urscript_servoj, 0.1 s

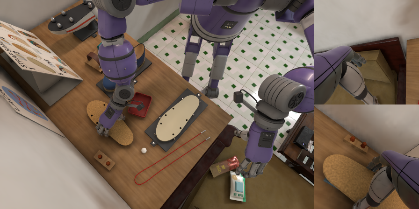R joints -36 131 4 99 33 -32 132, 491 -458 23, 0 -1 -100, 78 -62 0, 84, tips 16 -3 124, 21 96 125, 4 98 125, -13 99 122. L joints 110 14 -71 86 -132 92 -116, 598 -26 259, 0 0 -100, -100 0 0, 96, tips 15 12 123, 21 -106 124, 4 -106 125, -13 -107 122. Torso joints 434. Base. Camera 701 -291 814, -39 1 -92, -8 100 5
servoj([-0.6282, 2.2901, 0.0630, 1.7231, 0.5681, -0.5529, 2.3025]) # right
rq_move(31) # right
set_thumb([0.016, -0.003, 0.124]) # right
set_index([0.021, 0.096, 0.125]) # right
set_middle([0.004, 0.098, 0.125]) # right
set_ring([-0.013, 0.099, 0.122]) # right
servoj([1.9120, 0.2368, -1.2385, 1.4995, -2.3038, 1.6099, -2.0205]) # left
rq_move(0) # left
set_thumb([0.015, 0.012, 0.123]) # left
set_index([0.021, -0.106, 0.124]) # left
set_middle([0.004, -0.106, 0.125]) # left
set_ring([-0.013, -0.107, 0.122]) # left
set_torso([0.434])
set_base([0.000, 0.000, 0.0000])

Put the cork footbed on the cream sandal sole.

servoj([-0.6151, 2.2914, 0.0554, 1.7295, 0.5747, -0.5522, 2.2973]) # right
rq_move(70) # right
set_thumb([0.016, 0.011, 0.125]) # right
set_index([0.021, 0.088, 0.126]) # right
set_middle([0.004, 0.093, 0.125]) # right
set_ring([-0.013, 0.097, 0.122]) # right
set_base([0.000, 0.000, -0.0003])
